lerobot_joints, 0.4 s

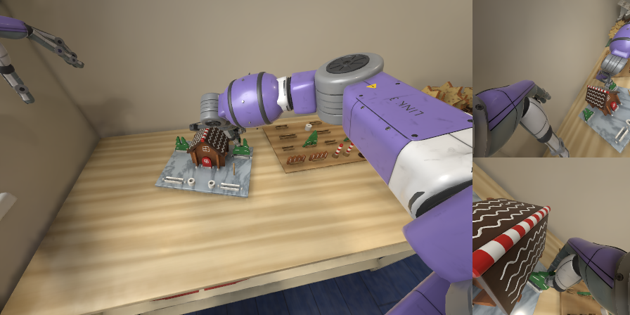R joints 116 31 -111 80 54 -84 84, 607 -254 92, -19 -29 -94, 83 -55 1, 0, tips 15 38 124, 17 56 125, 6 45 63, -10 43 55. L joints 106 33 -39 70 82 -80 -21, 650 151 374, 17 -20 -97, -63 74 -26, 96, tips 15 12 123, 21 -106 124, 4 -106 125, -13 -107 122. Torso joints 429. Base. Camera 161 -35 513, 64 -30 -71, -43 -91 0
{"right_j1.pos": 116.1, "right_j2.pos": 31.3, "right_j3.pos": -111.4, "right_j4.pos": 79.7, "right_j5.pos": 53.9, "right_j6.pos": -84.3, "right_j7.pos": 84.4, "right_grip.pos": 0, "right_thumb_x.pos": 15.0, "right_thumb_y.pos": 37.8, "right_thumb_z.pos": 123.8, "right_index_x.pos": 16.7, "right_index_y.pos": 55.7, "right_index_z.pos": 124.9, "right_middle_x.pos": 6.2, "right_middle_y.pos": 45.1, "right_middle_z.pos": 62.6, "right_ring_x.pos": -10.4, "right_ring_y.pos": 42.5, "right_ring_z.pos": 55.5, "left_j1.pos": 106.4, "left_j2.pos": 32.7, "left_j3.pos": -38.9, "left_j4.pos": 69.9, "left_j5.pos": 82.2, "left_j6.pos": -79.9, "left_j7.pos": -20.7, "left_grip.pos": 100, "left_thumb_x.pos": 15.1, "left_thumb_y.pos": 12.0, "left_thumb_z.pos": 123.1, "left_index_x.pos": 21.1, "left_index_y.pos": -105.7, "left_index_z.pos": 124.2, "left_middle_x.pos": 4.0, "left_middle_y.pos": -106.2, "left_middle_z.pos": 125.3, "left_ring_x.pos": -12.5, "left_ring_y.pos": -106.8, "left_ring_z.pos": 121.6, "t1.pos": 428.8, "forward.pos": 0.0, "left.pos": 0.0, "turn_left.pos": 0.0}

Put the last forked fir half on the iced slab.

{"right_j1.pos": 116.2, "right_j2.pos": 29.2, "right_j3.pos": -113.2, "right_j4.pos": 78.7, "right_j5.pos": 54.0, "right_j6.pos": -86.5, "right_j7.pos": 88.3, "right_grip.pos": 0, "right_thumb_x.pos": 16.1, "right_thumb_y.pos": 48.0, "right_thumb_z.pos": 120.3, "right_index_x.pos": 17.8, "right_index_y.pos": 45.8, "right_index_z.pos": 121.2, "right_middle_x.pos": 6.2, "right_middle_y.pos": 45.0, "right_middle_z.pos": 62.5, "right_ring_x.pos": -10.4, "right_ring_y.pos": 42.6, "right_ring_z.pos": 55.4, "left_j1.pos": 106.4, "left_j2.pos": 32.7, "left_j3.pos": -38.9, "left_j4.pos": 69.9, "left_j5.pos": 82.2, "left_j6.pos": -79.9, "left_j7.pos": -20.7, "left_grip.pos": 100, "left_thumb_x.pos": 15.1, "left_thumb_y.pos": 12.0, "left_thumb_z.pos": 123.1, "left_index_x.pos": 21.1, "left_index_y.pos": -105.7, "left_index_z.pos": 124.2, "left_middle_x.pos": 4.0, "left_middle_y.pos": -106.2, "left_middle_z.pos": 125.3, "left_ring_x.pos": -12.5, "left_ring_y.pos": -106.8, "left_ring_z.pos": 121.6, "t1.pos": 428.8, "forward.pos": 0.0, "left.pos": -0.1, "turn_left.pos": 0.0}
